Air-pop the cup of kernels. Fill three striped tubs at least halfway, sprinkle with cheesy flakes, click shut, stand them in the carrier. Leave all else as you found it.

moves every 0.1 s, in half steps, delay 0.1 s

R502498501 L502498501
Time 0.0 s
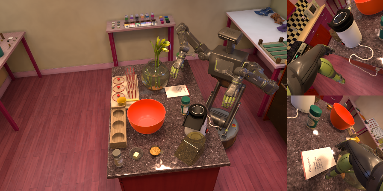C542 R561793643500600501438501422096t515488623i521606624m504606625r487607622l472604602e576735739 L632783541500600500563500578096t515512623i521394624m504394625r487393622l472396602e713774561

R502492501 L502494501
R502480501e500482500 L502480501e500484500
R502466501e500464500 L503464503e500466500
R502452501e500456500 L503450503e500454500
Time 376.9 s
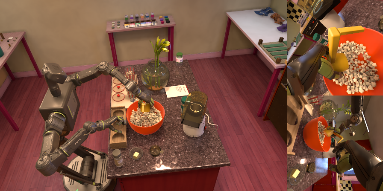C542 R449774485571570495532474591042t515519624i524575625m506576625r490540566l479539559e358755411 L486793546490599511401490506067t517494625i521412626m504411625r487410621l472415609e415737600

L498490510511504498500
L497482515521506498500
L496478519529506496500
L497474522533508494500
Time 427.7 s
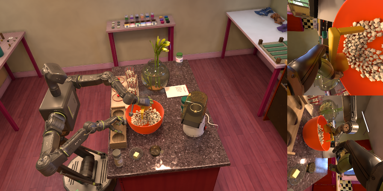C542 R449774485571570495532474591042t515519624i524575625m506576625r490540566l479539559e358755411 L485794554498576565400493505067t517494625i521412626m504411625r487410621l472415609e418752588

hold
hold
L496498502
hold
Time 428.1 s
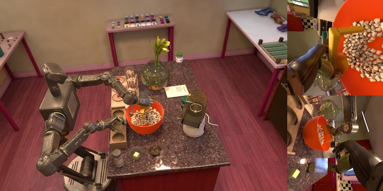C542 R449774485571570495532474591042t515519624i524575625m506576625r490540566l479539559e358755411 L485794554498576565400493505067t517494625i521412626m504411625r487410621l472415609e418752588

hold
hold
hold
L497484508494504501500
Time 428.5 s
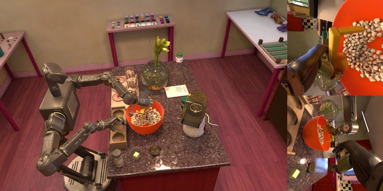C542 R449774485571570495532474591042t515519624i524575625m506576625r490540566l479539559e358755411 L485794554498576565400493505067t517494625i521412626m504411625r487410621l472415609e418752588

L495468514492506501500
L490452528486508502500
L482446543482512502500
L465460564484510501500
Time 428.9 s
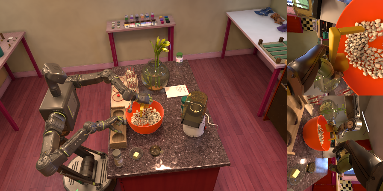C542 R449774485571570495532474591042t515519624i524575625m506576625r490540566l479539559e358755411 L484789557500579561401492510067t517494625i521412626m504411625r487410621l472415609e418749595

L451480578489504502500
L440494585492502501500e478494604
L436500587
L435504589496500502500
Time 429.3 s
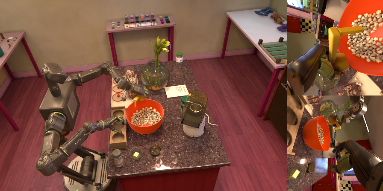C542 R449774485571570495532474591042t515519624i524575625m506576625r490540566l479539559e358755411 L475784572502585553402493516067t517494625i521412626m504411625r487410621l472415609e415747619

L437504590492500504500
L439508591488500504500
L441514591484500506500e434520601
L449516587478500507500e427522593
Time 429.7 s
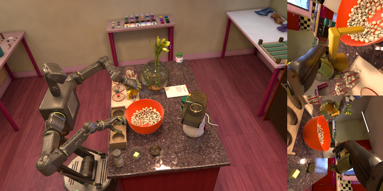C542 R449774485571570495532474591042t515519624i524575625m506576625r490540566l479539559e358755410 L462785591502588548402492517067t517494625i521412626m504411625r487410621l472415609e405749641

L457516575473500508500
L470512553470498508500
L484506533467498509500
L496502517464500509500
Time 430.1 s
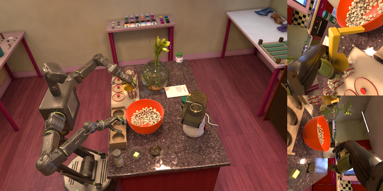C542 R449774486571570495532475591042t515519624i524575625m506576625r490540566l479539559e358755410 L452789606497595530402491519067t517494625i521412626m504411625r487410621l472415609e389755659

L500500510464500509500
L500500510465500508500
L500500510465500508500
L499500512465500508500
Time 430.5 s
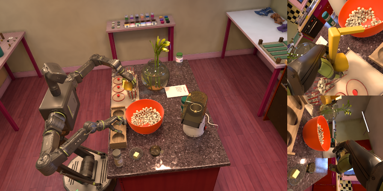C542 R449774485571570495532475591042t515519624i524575625m506576625r490540566l479539559e358755411 L452790607490599504403489522067t517494625i521412626m504411625r487410621l472415609e382759665

L501502513464500509500
L502502514463500508500
L501504516464498506500
L501504516465498508500
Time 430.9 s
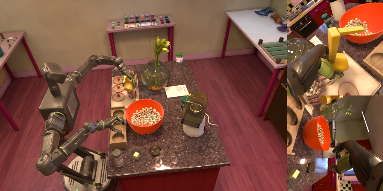C542 R449774485571570495532475591042t515519624i524575625m506576625r490540566l479539559e358755410 L453791609483596477404489525067t517494625i521412626m504411625r487410621l472415609e376763668

L501502516464500509500
L501502516464500509500
L501504516465500508500
L501502516464500506500
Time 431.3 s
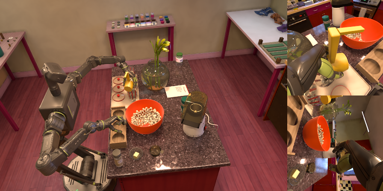C542 R449774486571570495532475591042t515519624i524575625m506576625r490540566l479539559e358755411 L453792611478585453404490527067t517494625i521412626m504411625r487410621l472415609e372767670

L500502517465500508500e490512503
L502500518465500508500e497512500
L502500518465500508500e500510500
L501500516464500509500e501514498
